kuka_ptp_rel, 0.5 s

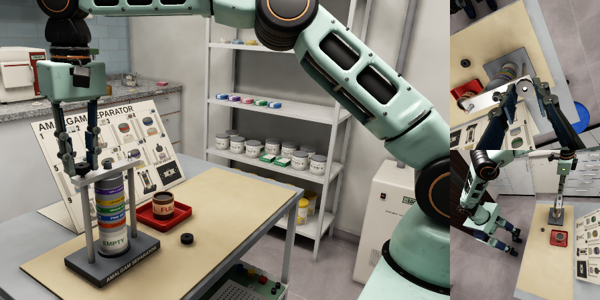R joints -10 47 34 52 -24 86 -139, 597 267 260, 0 1 -100, 8 100 1, 31. Torso joints 388. Base. Camera 25 579 502, 57 -75 -33, -79 -61 4

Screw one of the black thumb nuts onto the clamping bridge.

PTP_REL {A1 0.13, A2 0.16, A3 -0.07, A4 0.83, A5 -0.03, A6 -0.87, A7 0.15}
GRIP(22.6)
